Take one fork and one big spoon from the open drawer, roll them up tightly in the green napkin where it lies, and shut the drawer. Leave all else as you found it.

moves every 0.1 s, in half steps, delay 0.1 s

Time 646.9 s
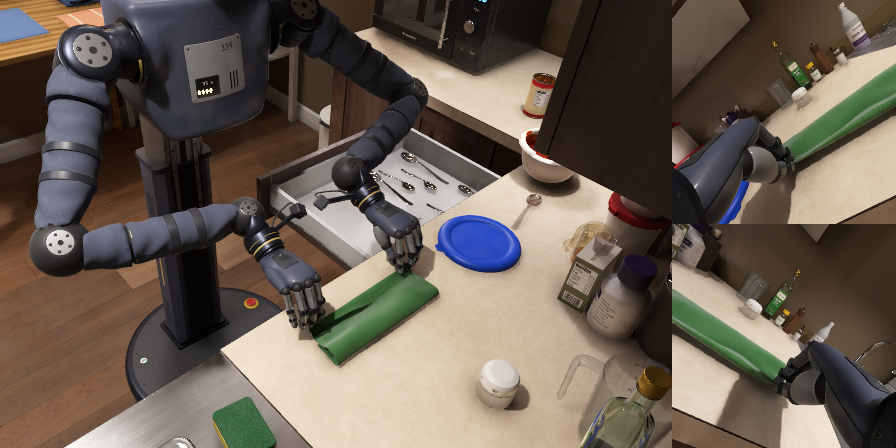C539 R504703431533587462557450435000t515545624i521552626m504546625r488547621l472549610e401668430 L547703467533586462442550564000t515462626i521451625m504452626r487453621l472451609e555662572

L500502500
L500500500
hold
hold
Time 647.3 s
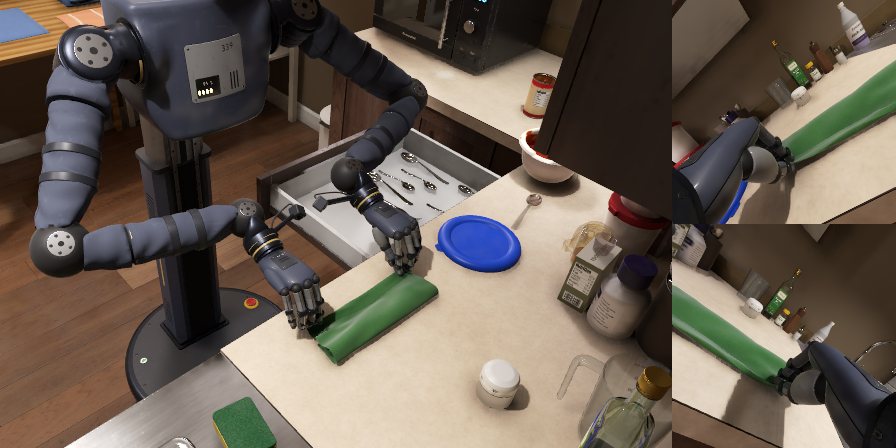C539 R504703431533587462557450435000t515545624i522553626m504546625r488547621l472549610e401668431 L547704467533586462442550564000t515462626i521451625m504452626r487453621l472451609e555663573

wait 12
R499500502
R491500509 L496502505
R483502517 L495502506
R488502513 L496500505
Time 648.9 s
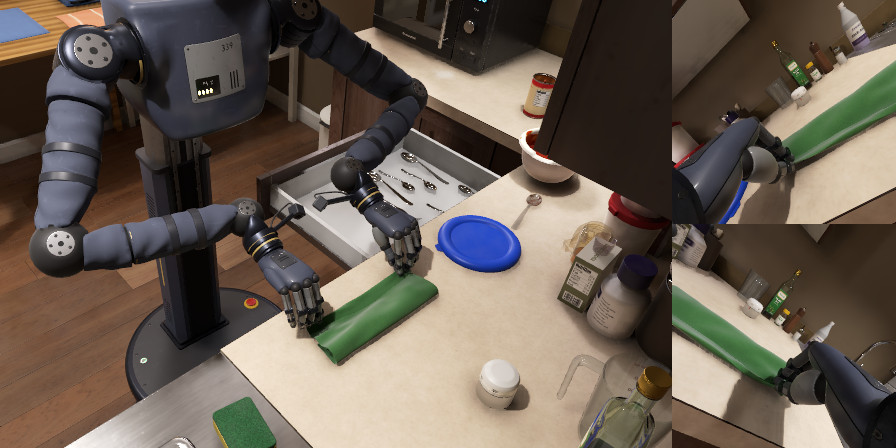C539 R504703432533587462557450435000t515545624i522553626m504546625r488547621l472549610e400668431 L547704468533587462442550564000t515462626i521451625m504452626r487453621l472451609e555663573

R496500505
hold
hold
hold
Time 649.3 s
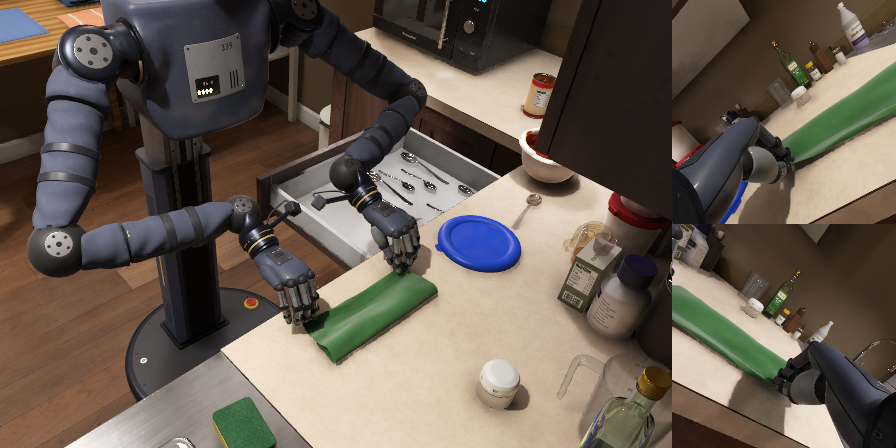C539 R502703434533587462557450435000t515545624i522553626m504546625r488547621l472549610e399669432 L547704468533587463442550564000t515462626i521451625m504452626r487453621l472451609e555663573

Rt501507497i499495498m500501499r499504501l499503500 Lt501486495i499504498m500501499r500497501l499497501
Rt501492500i500510501m500512501r499511501l498514501 Lt501501498i500490501m499488500r500488501l498488502
Rt501480501i500517501m499525501r499526501l499526501 Lt500517499i500479502m499475500r498472502l499476501
Rt500474501i500520500m500524501r500526500l502526499 Lt500522499i500476500m500473500r499474500l501475499
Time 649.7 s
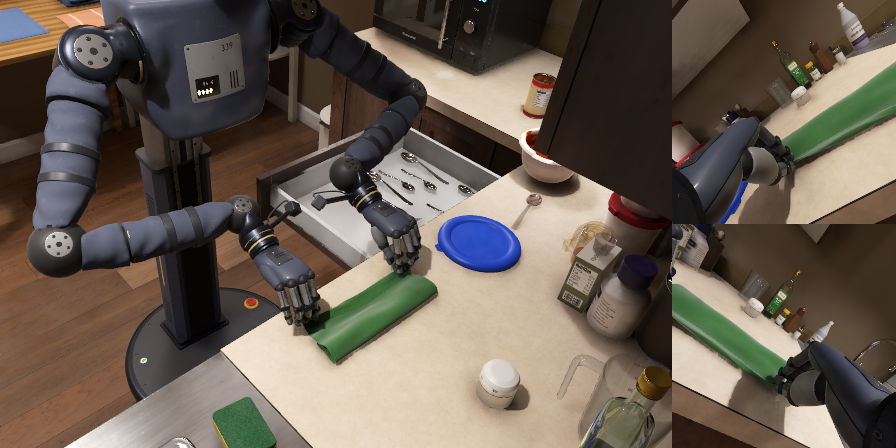C539 R502704434533587462557450435000t515543624i522557626m503553625r487554622l470558610e399669432 L547704468533587462442550564000t515462624i521447626m504446625r487445622l470443611e555663573

Rt499478500i499516498m501514499r501518499l502515499 Lt500520500i500483499m500483499r501484499
Rm501510499r501508499l502507499 Lt500512500i500490499m501492500r502493498l502492499
Rt500489500 L499504502t500510500l501496499
Rt500490500i500502500m500504500 Lt500510500m500499500
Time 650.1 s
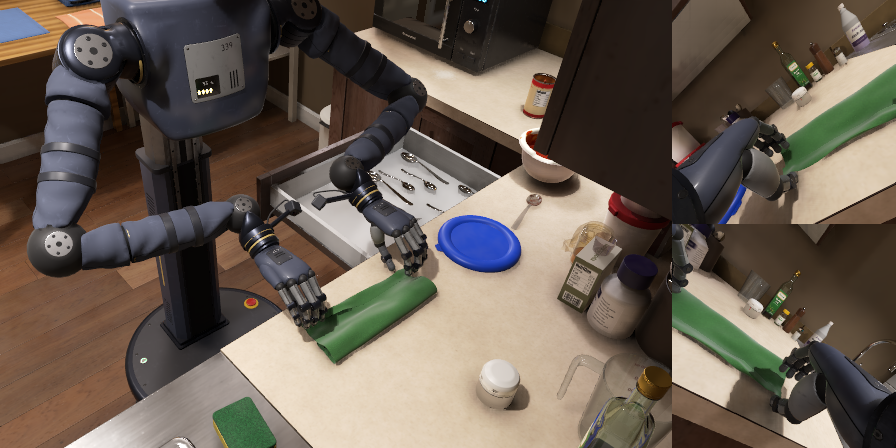C539 R502703434533586462557450435038t515522624i521576625m504575625r487577622l472579610e400669432 L547703468533586462442550564039t515478624i521425626m504423625r487423622l472421610e555663573

Rt500489500 Lt500510501
Rt500489500 Lt500510501
R495494504506500505500t500489501 L496496505505500504500t500511501
R491480509513500512500 L491484509513500512500t500511501
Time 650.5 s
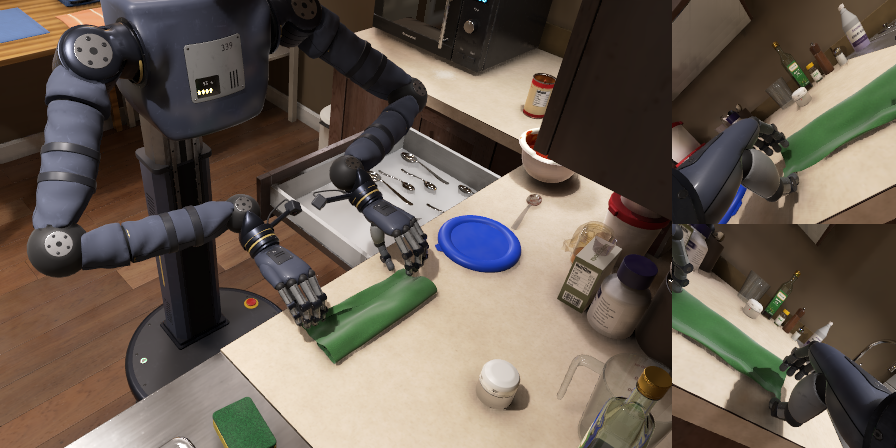C539 R502703434533587463557451435044t515518623i521577625m504577625r487578622l473579610e400669431 L547703468533587463442550564043t515481624i521423626m504423625r488422621l472420609e555663573

R496470502522500518500t499493501e515472479 L496472505520500517500t500508501
R506464492525500523500t500503500e526462474 L505466496525500520500t500498500e522462476
R520470475525500523500t500506500e535462479 L518472481526500521500t500494500e522458466
R539484456524500522500e542466483 L533482465525500523500t500494500
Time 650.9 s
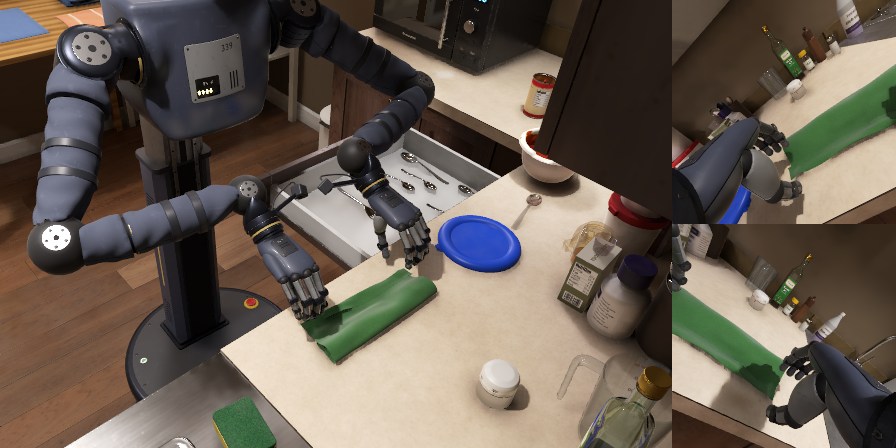C539 R502697434519596478563471428051t515511624i521577625m504577625r487578622l473579610e403664428 L546697469521595477437531571051t515489625i521423626m504423625r488422621l472420609e558658571

R550494445523500519500t500504500e547470487 L542492452524500522500t500496500
R550498440522500518500 L549496446520502520500
R546498447517500514500 L545498451518500516500
R539498456513500512500 L538498461513500512500
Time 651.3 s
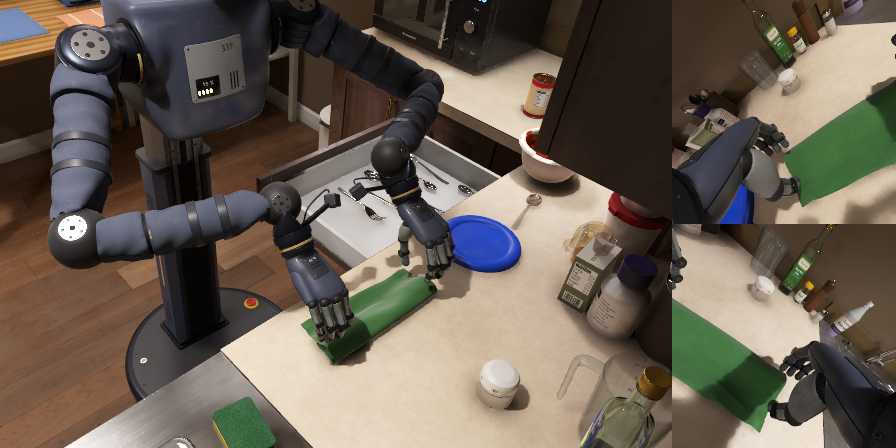C539 R512696423504600495566493425046t515516624i521577625m504577625r487578622l473579610e413657425 L556696459505600494434508574046t515484625i521423626m504423625r488422621l472420609e560651560

R523500472510500507500 L523498475509500509500
R508500489
L500500500
hold
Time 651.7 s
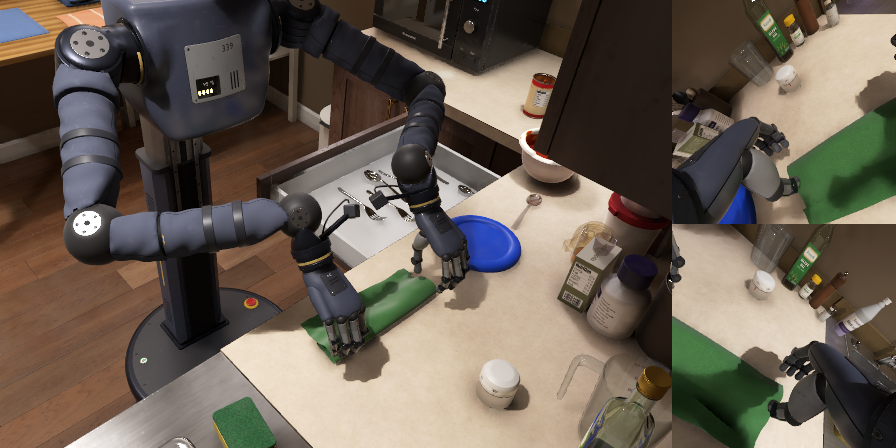C539 R516696418500600501566501425046t515516624i521577625m504577625r487578622l473579610e419654425 L560696454500600500433500575046t515484625i521423626m504423625r488422621l472420609e560649553

Rt500499500i500501500m500501500r500501500l500502500 Li500499500m500499500
R496514502m500502500r500502500 L495514504t500501500i500498500m500498500r500499500l500499500
R493534507498498499500 L487534511
R491544509t500499500i500501500r500501500 L486544512
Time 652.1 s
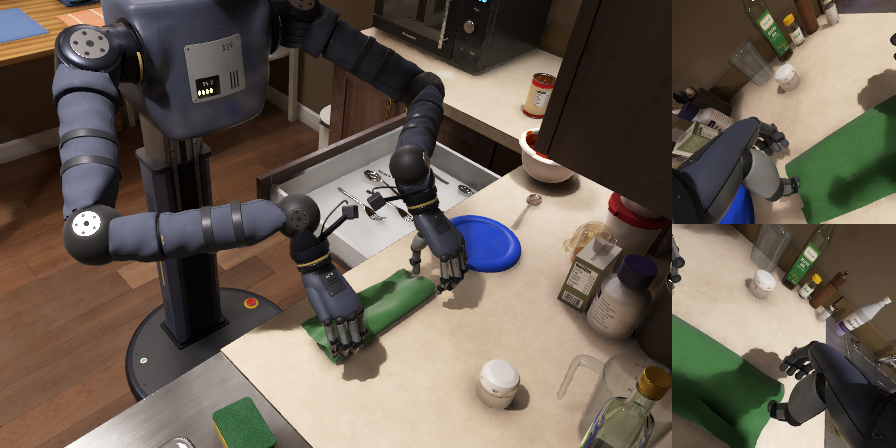C539 R515698418500600500566500425047t515516624i521578625m504579625r487579622l473581610e419655425 L559698455500600500433500575048t515484624i521422626m504421625r488421621l472419609e560650553

R494544505 L493542507
R498530503 L498530503
R499514502 L498514499
R500502500
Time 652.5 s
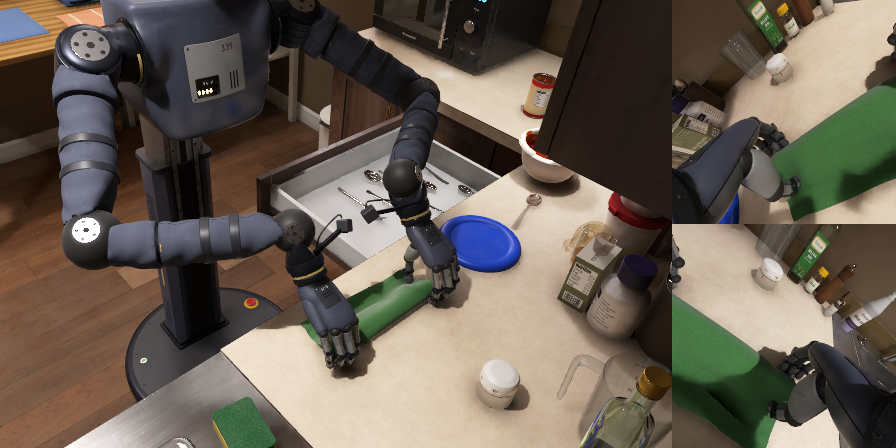C539 R514706419501600500567499425049t515515624i521579625m504579625r487579622l473581610e417659427 L557706457500600500433500575049t515485624i521421626m504421625r488421621l472419609e558654555

hold
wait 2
Rt500505500i500495500m500495500r500495500l500497500 Lt500495500i500506500m500505500r500505500l500506500
hold
Rt500505500m500495500r500495500l500497500 Lt500495500i500506500m500505500r500505500l500506500
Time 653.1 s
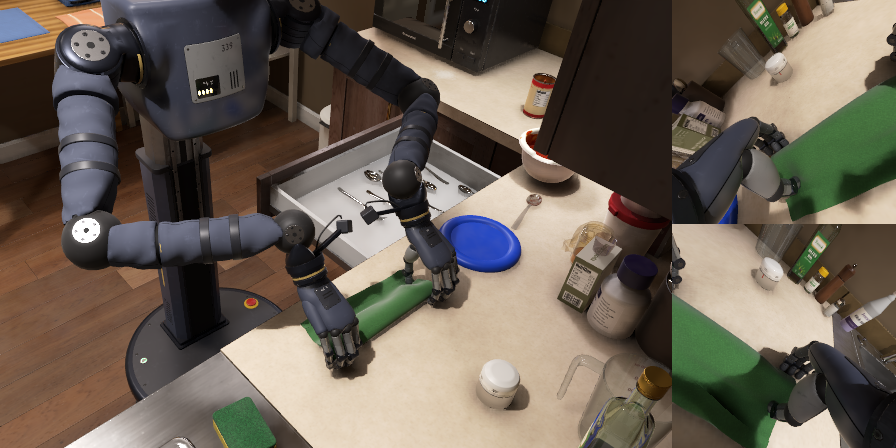C539 R514706419501600500567499425047t515516624i521578625m504578625r487578622l473581610e417659427 L557706456500600500433500575047t515484625i521423626m504422625r488422621l472420609e558654554

Rt500504500i500496500m500495500r500495500l500497500 Lt500495500i500506500m500505500r500505500l500506500
Rt500504500i500496500m500495500r500495500l500497500 Li500507500m500505500l500506500
Ri500496500m500495500r500495500l500497500 Lt500496500i500507500m500505500r500504500l500506500
Rt500504500i500496500m500495500r500495500l500497500 Lt500495500i500507500m500505500r500504500l500505500
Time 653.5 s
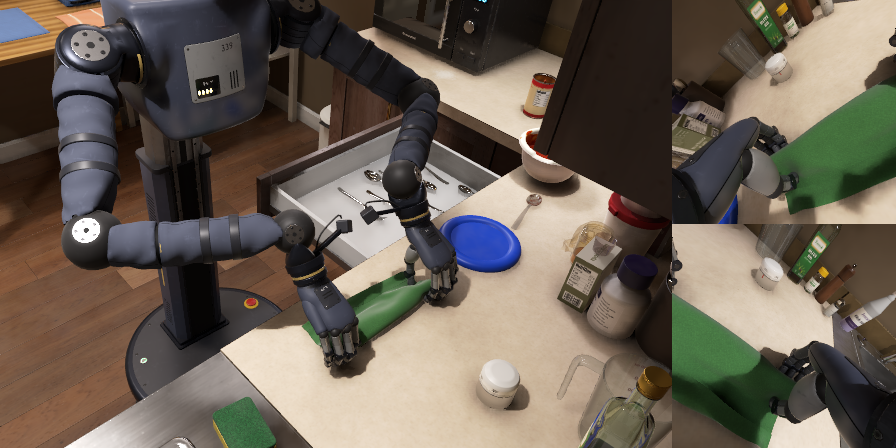C539 R514706419501600500567499425035t515521624i521572625m504571625r487571622l473576610e417659427 L557706456500600500433500575033t515478625i521431626m504429625r488429621l472429609e558654554

Rt500504500i500496500m500495500r500495500l500497500 Lt500495500i500507500m500505500r500504500l500505500
Rt500504500i500496500m500495500r500495500l500496500 Lt500495500i500507500m500505500r500504500l500505500
Rt500504500i500496500m500495500r500495500l500496500 Lt500495500i500507500m500505500r500504500l500505500
Rt500504500i500496500m500495500r500495500l500496500 Lt500495500i500507499m500505500r500504500l500505500
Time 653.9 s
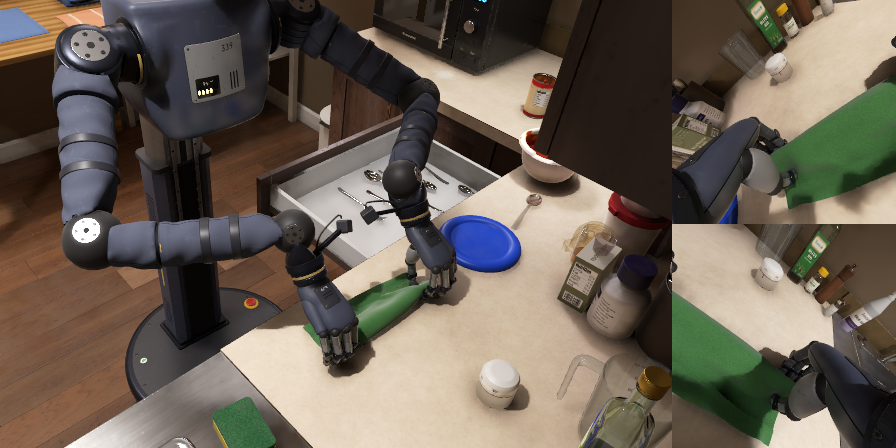C539 R514706419501600500567499425025t515525624i521567625m504565625r487565622l472572610e417659427 L557706456500600500433500575020t515473625i521440626m504435625r488433621l472435609e558654554

Rt500504500i500496500m500495500r500495500l500495500 Lt499495500i500508499m500505500r500504500l500505500
Rt500505500i500496500m500495500r500495500l500495500 Lt499494500i500507499m500505500r500504500l500505500
Rt499505500i500495500m500495500r500495500l500494500 Lt500494500m500505500r500504500l501505500
Rt499505500i500495500m500495500r500494500l500494500 Lt500494500i500505499m500505500r500504500l501505500
